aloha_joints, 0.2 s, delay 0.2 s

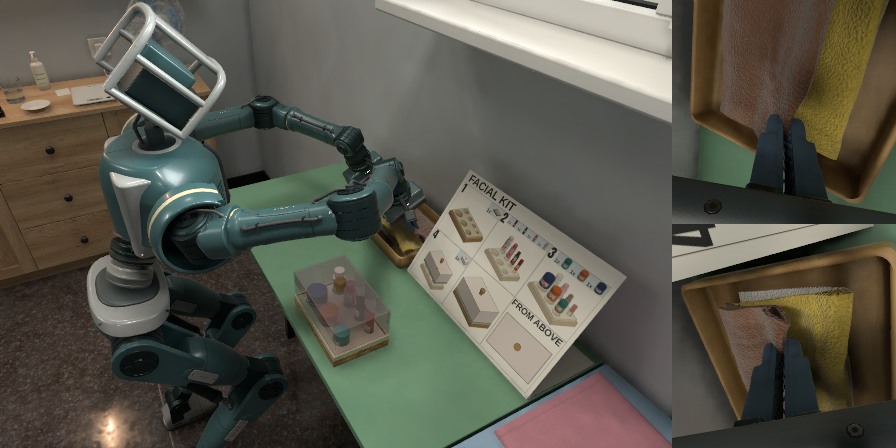R joints 111 37 -118 93 -96 58 -32, 591 -190 82, 44 1 -90, -90 0 -44, 4. L joints 92 10 -92 76 67 -79 -21, 590 -4 81, 45 0 -89, -89 0 -45, 4. Torso joints 248. Base. Camera -47 -1001 823, 37 72 -59, 89 -45 1
[1.597, 0.174, -1.597, 1.334, 1.171, -1.379, -0.366, 0.03, 1.930, 0.641, -2.066, 1.616, -1.683, 1.015, -0.550, 0.03, 0.248, 0.000, 0.000, 0.000]

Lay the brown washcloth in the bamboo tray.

[1.575, 0.193, -1.609, 1.401, 1.156, -1.386, -0.318, 0.01, 1.938, 0.661, -2.107, 1.682, -1.707, 0.989, -0.496, 0.01, 0.247, 0.000, 0.000, 0.000]
